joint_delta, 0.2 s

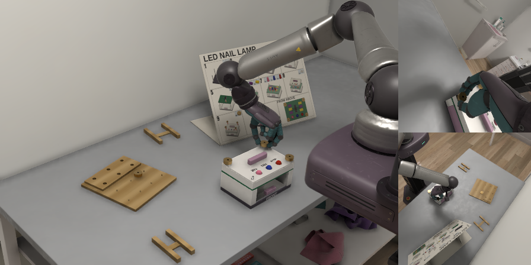R joints 43 83 60 87 101 -97 3, 470 -122 108, 1 0 -100, -80 -60 -1, 18, tips 15 30 124, 24 63 125, 6 63 124, -9 40 60, -21 39 54. Torso joints 814. Base. Camera -356 961 891, 62 -61 -49, -69 -73 3

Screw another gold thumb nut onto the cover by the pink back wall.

R538539535399652492726485t502511497i499494498m500495498r499501498l500501498 B500500500
